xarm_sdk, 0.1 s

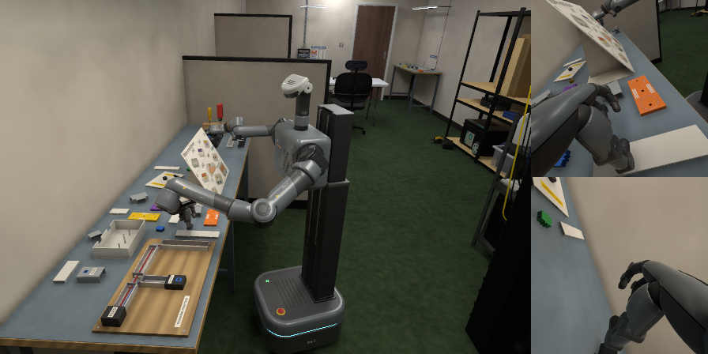R 360 -706 951, 34 -58 -74, 92 4 39, 30, tips 18 14 108, 27 78 109, 6 44 75, -13 40 67. L 559 96 857, -30 -1 -95, 15 99 -6, 30, tips 18 -14 108, 27 -78 109, 6 -44 74, -13 -40 67. Base. Camera 628 1316 1626, -27 -86 -42, -96 29 2
right.set_servo_cartesian([360.2, -706.0, 950.5, 152.3, 33.4, 76.3])
right.set_gripper_position(267)
right.move_thumb(17.6, 14.4, 108.5)
right.move_index(26.9, 78.3, 109.2)
right.move_middle(5.6, 43.8, 75.1)
right.move_ring(-13.1, 40.3, 66.8)
left.set_servo_cartesian([558.9, 96.2, 856.8, -176.6, -17.1, 170.3])
left.set_gripper_position(265)
left.move_thumb(17.6, -14.5, 108.4)
left.move_index(26.8, -78.3, 109.4)
left.move_middle(5.6, -43.5, 74.5)
left.move_ring(-13.1, -39.9, 66.8)
base.move(0.0, 0.0, 0.0)

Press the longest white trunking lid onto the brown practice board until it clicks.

right.set_servo_cartesian([360.3, -705.9, 950.9, 152.3, 33.5, 76.3])
right.set_gripper_position(272)
right.move_thumb(17.7, 13.6, 108.6)
right.move_index(27.2, 78.1, 109.0)
right.move_middle(5.6, 43.8, 75.4)
right.move_ring(-13.1, 40.2, 67.2)
left.set_servo_cartesian([547.6, 102.1, 846.7, -176.9, -16.5, 170.0])
left.set_gripper_position(266)
left.move_thumb(17.7, -14.2, 108.8)
left.move_index(27.2, -78.3, 109.3)
left.move_middle(5.6, -43.5, 74.6)
left.move_ring(-13.1, -40.3, 66.3)
